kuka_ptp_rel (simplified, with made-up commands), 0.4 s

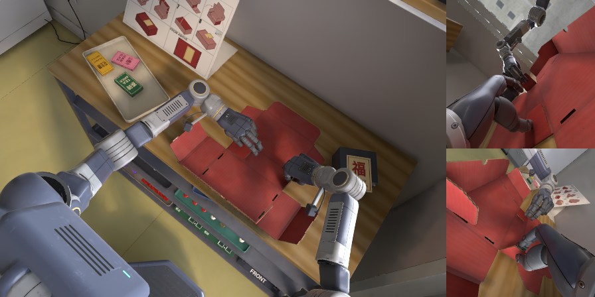R joints 27 73 -74 51 103 -71 -78, 618 -108 873, 16 5 -99, 0 100 5, 0, tips 11 38 123, 23 50 125, 6 51 124, -10 43 56, -22 42 51. L joints 19 57 -42 36 109 -80 -102, 615 59 867, 15 -60 -79, 6 80 -59, 65, tips 15 -4 124, 24 -84 125, 6 -84 125, -10 -40 66, -22 -39 59. Torso joints 532. Base. Camera 121 -151 1889, 38 23 -89, 65 -76 8

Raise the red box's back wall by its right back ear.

R: PTP_REL {A1 0.05, A2 0.01, A3 -0.01, A4 0.10, A5 -0.01, A6 0.01, A7 0.06}
R: SET_thumb({thumb_x -1.5, thumb_y -0.5, thumb_z -0.2})
L: PTP_REL {A1 0.55, A2 -0.62, A3 0.16, A4 2.17, A5 -0.10, A6 0.05, A7 1.61}
L: GRIP(63.9)
L: SET_thumb({thumb_x -0.1, thumb_y -0.9, thumb_z -0.1})
